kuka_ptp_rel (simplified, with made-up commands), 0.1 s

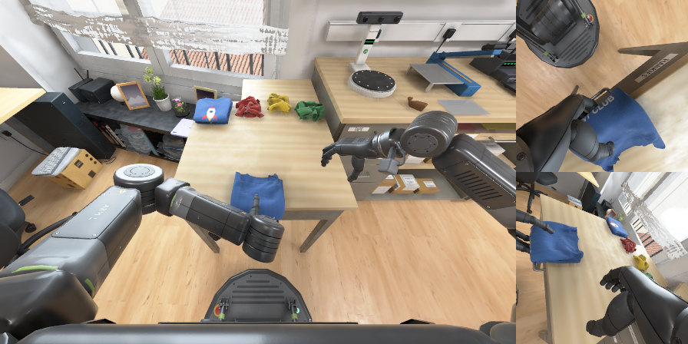R joints 46 65 -36 120 78 -69 -1, 431 -242 902, 0 0 -100, 71 71 0, 70, tips 15 4 125, 21 89 125, 4 89 125, -13 90 122, -27 92 108. L joints 68 12 -102 124 28 -104 -69, 360 4 802, 94 0 -34, 34 0 94, 51, tips 15 -16 125, 21 -78 126, 4 -85 125, -13 -78 122, -28 -90 109. Torso joints 245. Base. Head 0 49. Camera 110 -2 1325, 60 0 -80, 0 -100 0

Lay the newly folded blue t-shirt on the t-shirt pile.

R: GRIP(70.1)
L: GRIP(42.8)
L: SET_index({index_x -0.1, index_y 1.5, index_z 0.0})
L: SET_middle({middle_x 0.0, middle_y 1.1, middle_z -0.3})
L: SET_little({little_x 0.2, little_y 2.0, little_z -0.2})
